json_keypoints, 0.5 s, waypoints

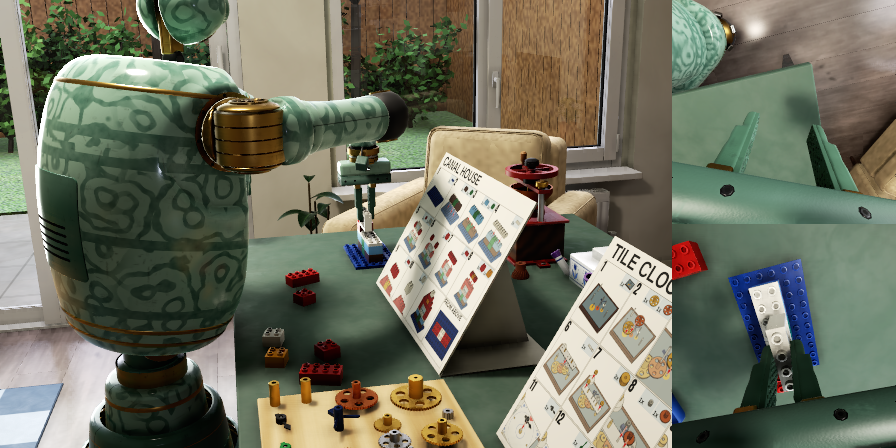R 559 37 103, 0 0 -100, -86 51 0, 14. L 418 323 131, -1 1 -100, 84 54 0, 48. Base. Camera -540 -1223 560, 60 75 -27, 77 -63 -4
{"right": {"points": [559.1, 37.3, 223.0, 574.0, 28.3, 103.0, 544.3, 45.7, 102.9]}, "left": {"points": [419.1, 322.5, 250.8, 446.8, 341.9, 130.7, 389.3, 304.7, 130.9]}, "base": [0.0, 0.0, 0.000]}

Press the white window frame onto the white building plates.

{"right": {"points": [559.0, 38.6, 209.0, 569.1, 33.6, 89.1, 551.7, 43.6, 88.9]}, "left": {"points": [419.5, 323.1, 250.7, 446.7, 342.8, 130.5, 389.4, 305.5, 130.9]}}
